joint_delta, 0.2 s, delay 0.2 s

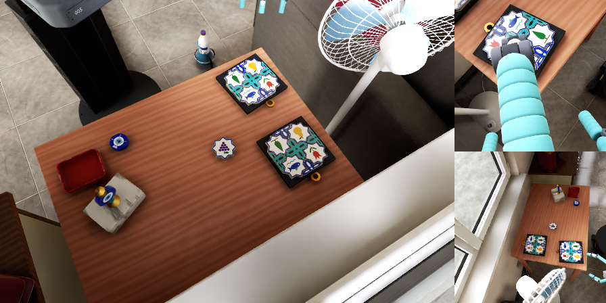R joints -66 16 56 60 -66 96 60, 533 360 149, 33 -52 -79, -51 -80 31, 128. Torso joints 722. Base. Camera 944 -285 836, -24 31 -92, 75 66 2

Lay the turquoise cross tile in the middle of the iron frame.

R499498502498499503499500 B500500500
